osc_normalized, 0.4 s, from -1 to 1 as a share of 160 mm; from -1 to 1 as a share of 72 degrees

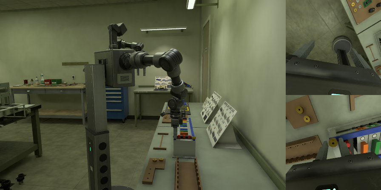R 200 -550 140, 0 0 -100, 69 73 0, 34. L 520 362 478, 0 0 -100, 0 -100 0, 110. Base. Camera -685 -1577 605, 53 84 -15, 84 -54 -2

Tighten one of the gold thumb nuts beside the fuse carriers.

[-0.002, 0.002, -0.001, 0.001, 0.000, 0.655, 0.38, 0.000, 0.000, 0.000, 0.000, 0.000, 0.000, -1.00, 0.000, 0.000, 0.000]
